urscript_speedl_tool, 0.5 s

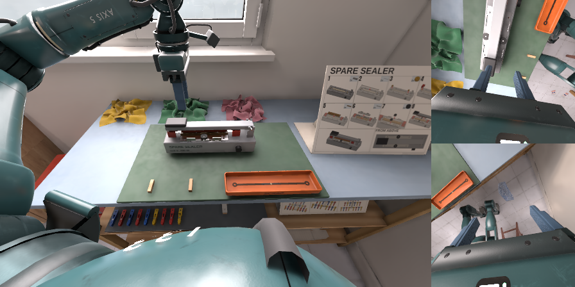R 419 133 106, -1 100 0, 95 1 -31, 110. L -88 208 377, 1 100 1, 3 1 -100, 48. Base. Head 18 45. Camera 438, 0 71 71, 100 0 0

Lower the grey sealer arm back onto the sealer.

speedl(in_tool([0.000, 0.000, 0.000, 0.00, 0.00, 0.00]), a=5) # right
rq_move(0) # right
speedl(in_tool([-0.002, 0.002, -0.002, 0.00, 0.00, 0.00]), a=5) # left
rq_move(144) # left
set_base([0.000, 0.000, 0.000])
set_head([0.00, 0.00])
